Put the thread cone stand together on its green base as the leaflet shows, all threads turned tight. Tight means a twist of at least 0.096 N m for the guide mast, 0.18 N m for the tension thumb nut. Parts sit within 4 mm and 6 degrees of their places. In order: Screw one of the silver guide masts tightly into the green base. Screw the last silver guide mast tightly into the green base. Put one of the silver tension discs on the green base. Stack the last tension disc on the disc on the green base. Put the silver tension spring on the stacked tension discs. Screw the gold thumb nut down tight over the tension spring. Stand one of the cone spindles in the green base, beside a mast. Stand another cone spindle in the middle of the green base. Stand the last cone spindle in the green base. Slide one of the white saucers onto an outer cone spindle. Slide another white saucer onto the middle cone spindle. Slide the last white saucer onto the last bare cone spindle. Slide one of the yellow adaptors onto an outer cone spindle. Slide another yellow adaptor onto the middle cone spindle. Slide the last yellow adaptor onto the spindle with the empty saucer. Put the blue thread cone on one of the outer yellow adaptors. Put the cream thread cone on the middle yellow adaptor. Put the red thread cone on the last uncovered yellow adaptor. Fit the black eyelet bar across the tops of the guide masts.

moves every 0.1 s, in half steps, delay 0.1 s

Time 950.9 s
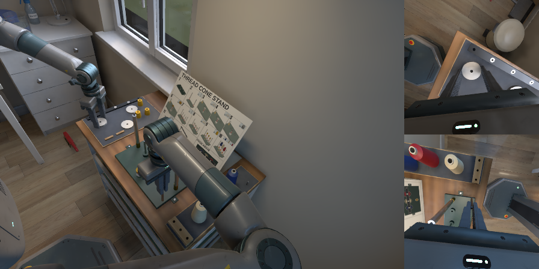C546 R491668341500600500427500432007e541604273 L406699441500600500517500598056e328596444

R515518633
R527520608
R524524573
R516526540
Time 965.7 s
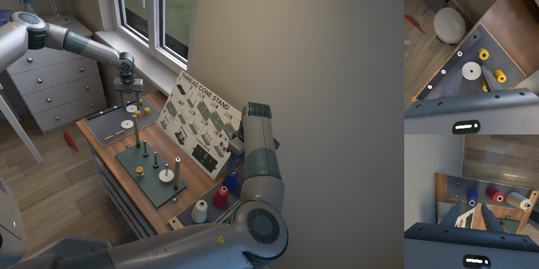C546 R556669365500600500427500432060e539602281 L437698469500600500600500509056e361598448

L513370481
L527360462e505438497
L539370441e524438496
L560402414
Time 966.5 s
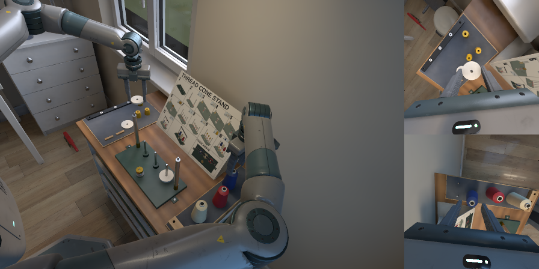C546 R556669365500600500427500432060e539602281 L450669453500600500600500509056e366584447

L603490358e620484477
L599492355e621488471
L593494350
L579496345499500498490
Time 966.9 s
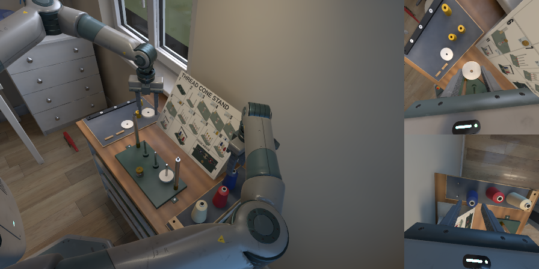C546 R557669365500600500427500432060e539602281 L468667428500600500600500509055e384581444

L563498339499500498490
L544502333500500500490
L528504334e596492455
L515508350e585496458
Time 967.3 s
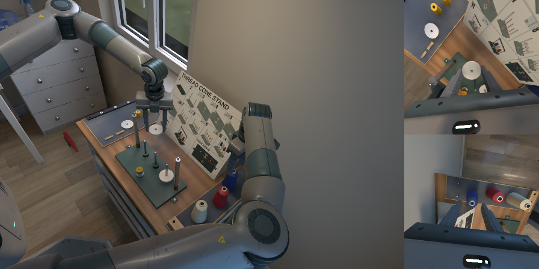C546 R557669365500600500427500432060e539602281 L478667402500600501600500509055e402580438

L509512377e569496462
L503518417
L500524451
L500518478499500498500
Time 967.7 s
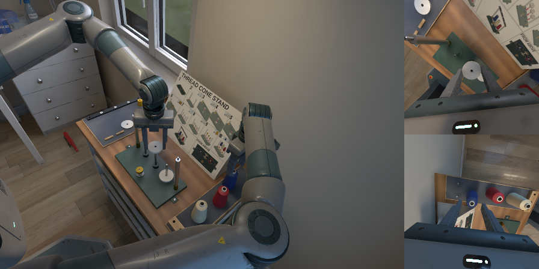C546 R557669365500600501427500432060e539602281 L480670383499600501600500509055e414578431

hold
hold
hold
hold
hold
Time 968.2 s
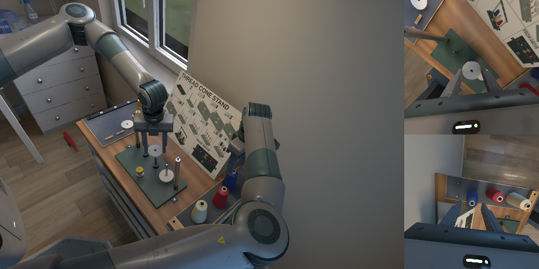C546 R557669365500600501427500432060e539602281 L480672382500600500600500509055e415580431

hold
L497500502
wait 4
L497500500
L497504500
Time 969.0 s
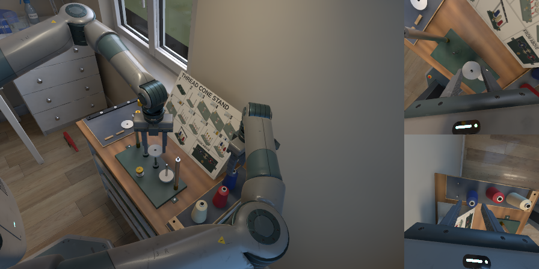C546 R557669365500600501427500432060e539602281 L480672382500600500600500509055e415580431

L497508500
L497510500
L497510500
L497510500
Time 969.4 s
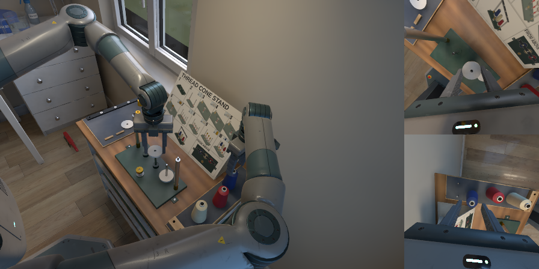C546 R557669365500600501427500432060e539602281 L480673382500600500600500509055e415581431

L497508500
hold
L499502498
hold
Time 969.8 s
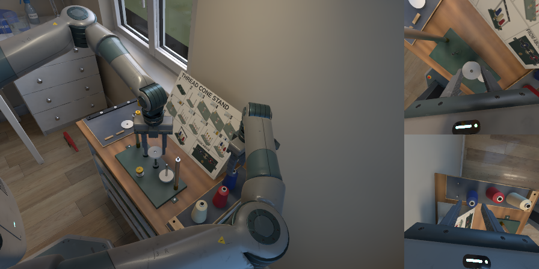C546 R557669365500600501427500432060e539602281 L480675382500600500600500509055e415582431

hold
hold
L497522500
L497546500
L497574500
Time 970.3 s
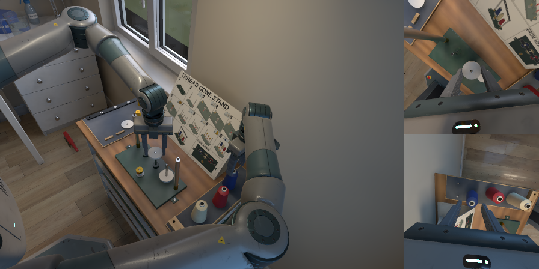C546 R557669365500600501427501432060e539602281 L480677382500600500600500509055e415582431

L497588500
L499584498
L499570498
L497544500
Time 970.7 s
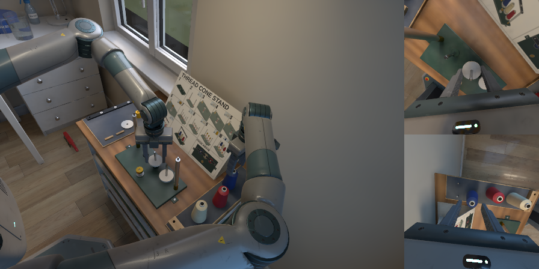C546 R557669365500600501427500432060e539602281 L480690382500600500600500509055e417591431

L497522500
hold
hold
hold
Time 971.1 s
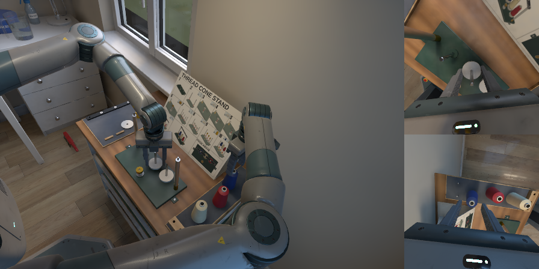C546 R557669365500600501427501432060e539602281 L480694382500600500600500509055e418594431

L497502500500500500516
L498498501
L498478501e498486501
L498446501500496500500e497462500
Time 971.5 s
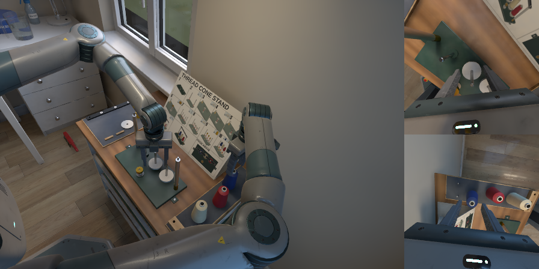C546 R557669365500600501427500432060e539602281 L480694382500600500600500509071e418594431

L499406508500490500500
L499382520500484500500
L504376544500480500500
L503390571500476500500
